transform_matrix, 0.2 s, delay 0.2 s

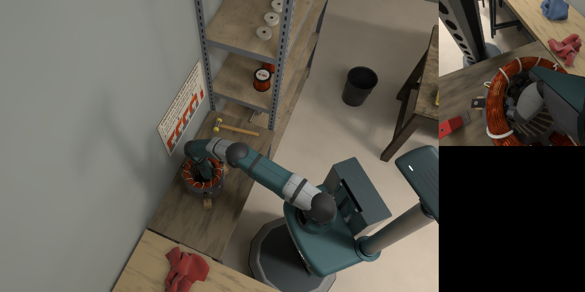R 324 -471 906, -38 -33 -86, 22 88 -43, 4, tips 18 33 106, 18 61 108, 6 44 74. Base. Camera 443 246 2517, -11 -46 -88, -94 35 -6
matrix: -0.898 0.216 -0.383 0.324 0.350 0.878 -0.326 -0.471 0.266 -0.426 -0.865 0.906; gripper: 0.004; thumb: 0.018 0.033 0.106; index: 0.018 0.061 0.108; middle: 0.006 0.044 0.074
base: 0.000 0.000 0.000

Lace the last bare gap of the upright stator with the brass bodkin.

matrix: -0.892 0.217 -0.397 0.340 0.358 0.875 -0.325 -0.473 0.277 -0.432 -0.859 0.907; gripper: 0.005; index: 0.018 0.062 0.108
